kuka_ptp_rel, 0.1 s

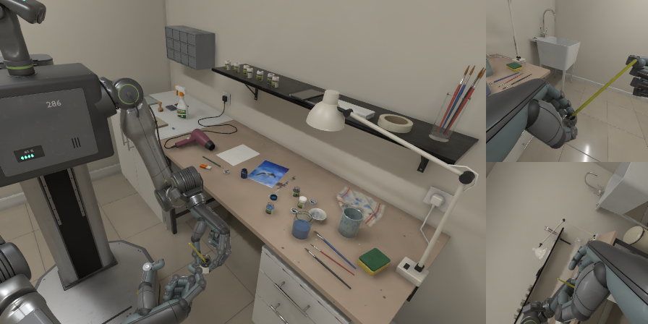R joints 56 -2 40 103 -82 9, 688 125 271, -71 68 19, 69 72 -2, 32, tips 18 21 133, 19 89 131, 8 52 88, -12 48 75, -26 47 68. L joints 16 10 126 6 -89 62, 642 234 139, 40 -50 -76, -78 -62 0, 25, tips 18 -32 148, 28 -73 149, 7 -75 149, -12 -51 67, -26 -50 61. Torso joints 690. Camera 1072 -53 795, -63 58 -53, 65 76 6

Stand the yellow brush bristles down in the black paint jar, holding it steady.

R: PTP_REL {A1 0.11, A2 0.18, A3 -0.15, A4 0.16, A5 -0.12, A6 -0.01}
R: GRIP(31.7)
R: SET_ring({ring_x 0.0, ring_y -0.1, ring_z 1.5})
L: PTP_REL {A1 -0.81, A2 2.39, A3 0.64, A4 0.06, A5 -0.12, A6 2.92}
L: GRIP(10.4)
